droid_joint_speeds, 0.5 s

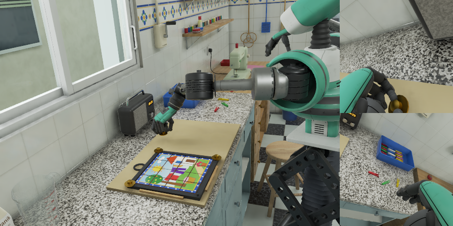R joints 94 99 -46 144 -80 91 -133, 296 -280 332, 0 0 -100, 100 0 0, 96, tips 15 -12 123, 21 106 124, 4 106 125, -13 107 122, -28 104 102. L joints 94 36 -110 80 58 -84 115, 587 265 46, 1 0 -100, -45 -89 0, 5, tips 18 -32 106, 18 -61 108, 7 -43 66, -9 -40 59, -21 -40 54. Torso joints 319. Base. Camera -341 1153 638, 66 -67 -36, -73 -68 -8

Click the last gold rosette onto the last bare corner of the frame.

[0.00, 0.00, 0.00, 0.00, 0.00, 0.00, -0.01, 0.00, 0.000, 0.000, 0.000, 0.000, 0.000, 0.000, 0.000, 0.000, 0.000, 0.000, 0.000, 0.000, 0.000, 0.000, 0.000, 0.10, 0.78, -0.07, 0.92, -0.10, -0.31, 0.42, 1.00, 0.000, -0.005, -0.003, 0.000, 0.005, -0.003, 0.000, -0.004, -0.007, -0.001, -0.002, -0.002, -0.001, -0.002, -0.003, 0.000, 0.000, 0.000, 0.000]
